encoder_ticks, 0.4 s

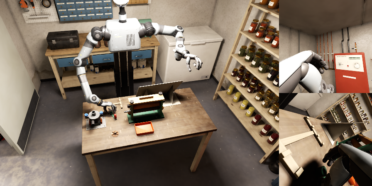R joints 5 43 -48 63 -56 46 33, 400 -197 30, 32 21 -92, -19 97 16, 45, tips 16 16 123, 26 77 124, 6 77 124, -13 40 66. L joints -18 79 3 120 -16 -39 131, 592 424 549, 81 -13 -58, -52 -62 -58, 42, tips 17 -17 123, 26 -76 125, 6 -76 125, -13 -41 67. Torso joints 918. Base. Camera 1579 -204 1288, -73 17 -66, 22 98 1
2109,2540,1507,2766,1411,2567,2421,45,16,16,123,26,77,124,6,77,124,-13,40,66,1838,2950,2079,3411,1865,1603,3533,42,17,-17,123,26,-76,125,6,-76,125,-13,-41,67,918,0,0,2048

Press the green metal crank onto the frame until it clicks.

2125,2512,1502,2718,1417,2573,2400,44,17,15,123,26,76,124,6,77,124,-13,40,66,1845,2952,2073,3408,1866,1602,3534,43,17,-17,124,26,-76,125,6,-76,125,-13,-40,66,917,0,0,2048
